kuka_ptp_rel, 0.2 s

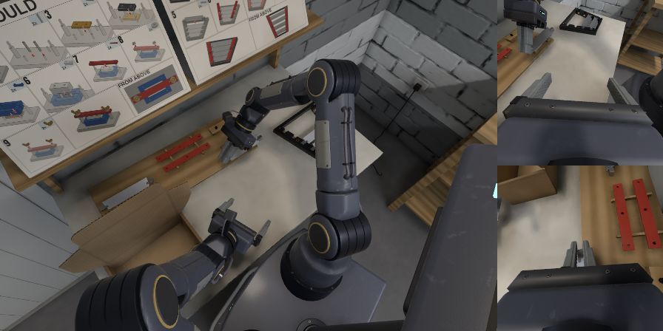R joints 34 41 2 91 27 59 -120, 469 -288 880, 10 71 -70, 95 -27 -14, 11. L joints -37 43 0 132 126 34 5, 279 -157 949, 4 -84 -54, -100 -6 1, 110. Torso joints 527. Base. Camera 138 99 1755, 25 -41 -88, -82 -58 4

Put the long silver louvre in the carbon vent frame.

R: PTP_REL {A1 4.29, A2 -0.40, A3 -1.25, A4 -2.49, A5 -1.90, A6 5.60, A7 -2.24}
R: GRIP(0.0)
L: PTP_REL {A1 0.04, A2 0.00, A3 0.00, A4 -0.01, A5 -0.05, A6 0.00, A7 0.02}
